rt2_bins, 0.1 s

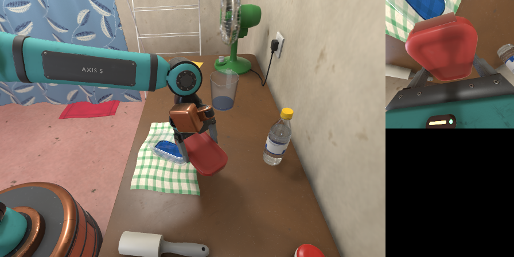R 854 127 122, 18 -23 -96, 79 62 0, 97. Camera 865 -279 601, -5 72 -70, 100 2 -5

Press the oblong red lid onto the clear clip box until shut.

0 116 137 129 131 131 141 53
